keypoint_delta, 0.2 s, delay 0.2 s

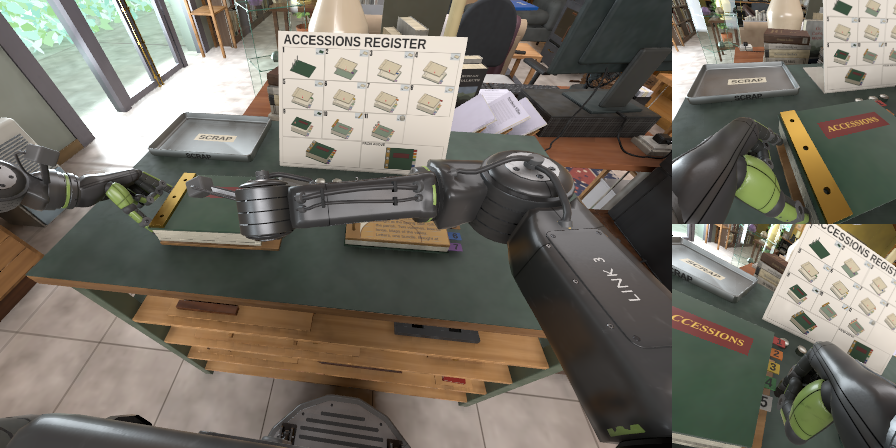R -101 396 368, -14 97 22, 23 -18 96, 0, tips 21 44 80, 17 48 125, 6 44 75, -10 40 66, -20 34 61. L -349 394 386, 62 78 -4, -5 -1 -100, 61, tips 14 6 125, 15 -97 126, 6 -44 70, -10 -41 62, -21 -40 57. Base. Head 7 49. Camera 434, 0 75 66, 100 0 0

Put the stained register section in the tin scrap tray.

R502500501500500501500500501t500500500i500500500m500499499r500500500l500500500 L495501501500501504502499495t500496500i500499499m500500504r500501504l500501503 B500500500
